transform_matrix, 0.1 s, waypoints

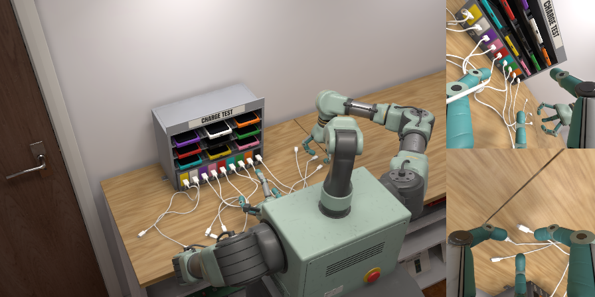R 524 -341 53, 0 0 -100, -33 94 0, 48, tips 0 -32 133, 28 16 133, -28 16 132. L 430 -35 117, 99 -15 -6, 6 -1 100, 110, tips 0 63 146, 55 -32 147, -55 -31 147. Base. Camera -544 495 1253, 69 -30 -66, -42 -91 -3
right matrix: -0.945 -0.328 0.004 0.524 -0.328 0.945 0.002 -0.341 -0.004 0.001 -1.000 0.053; gripper: 0.048; thumb: 0.000 -0.032 0.133; index: 0.028 0.016 0.133; middle: -0.028 0.016 0.132
left matrix: 0.147 0.059 0.987 0.430 0.989 -0.012 -0.147 -0.035 0.003 0.998 -0.060 0.117; gripper: 0.110; thumb: 0.000 0.063 0.146; index: 0.055 -0.032 0.147; middle: -0.055 -0.031 0.147
base: 0.000 0.000 0.000

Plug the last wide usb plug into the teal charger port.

right matrix: -0.944 -0.330 -0.004 0.523 -0.330 0.944 0.002 -0.341 0.003 0.003 -1.000 0.052; middle: -0.028 0.016 0.133
left matrix: 0.147 0.215 0.966 0.414 0.989 -0.031 -0.143 -0.108 -0.001 0.976 -0.217 0.094; thumb: 0.000 0.064 0.147; index: 0.054 -0.032 0.147
